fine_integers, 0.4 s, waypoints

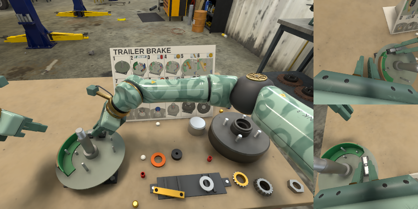R 527 119 901, 10 66 -74, 99 -14 1, 14. L 527 269 955, 44 -26 -86, -51 -86 -1, 13. Base. Head -12 42. Camera 182 -17 1298, 73 -15 -67, -21 -98 0
52667,11881,90147,-19318,-16901,-7490,1419,52669,26903,95457,27995,-7754,7740,1294,0,0,0,-2084,7348

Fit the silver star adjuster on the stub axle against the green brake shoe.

52613,11858,89254,-19356,-16863,-7361,915,52752,26901,95400,27998,-7754,7726,1294,10,13,-1,-2066,7347
